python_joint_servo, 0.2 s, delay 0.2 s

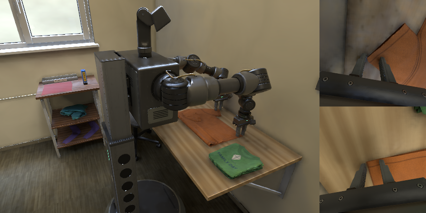R joints 92 7 -126 72 -56 13 68, 591 -135 14, 0 0 -100, -100 0 0, 32. L joints 85 -2 -137 32 -57 35 -134, 682 187 14, 0 0 -100, -100 0 0, 33. Torso joints 679. Base. Camera -261 -863 723, 36 82 -45, 91 -41 -1
right.servo_j([1.605, 0.127, -2.206, 1.253, -0.974, 0.220, 1.185])
right.gripper.move(0.032)
left.servo_j([1.492, -0.029, -2.392, 0.554, -0.988, 0.618, -2.338])
left.gripper.move(0.033)
torso.move(0.679)
base.move(0.000, 0.000, 0.000)

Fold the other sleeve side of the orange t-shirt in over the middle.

right.servo_j([1.601, 0.125, -2.208, 1.247, -0.972, 0.221, 1.182])
left.servo_j([1.485, -0.035, -2.404, 0.538, -0.981, 0.631, -2.338])
left.gripper.move(0.030)
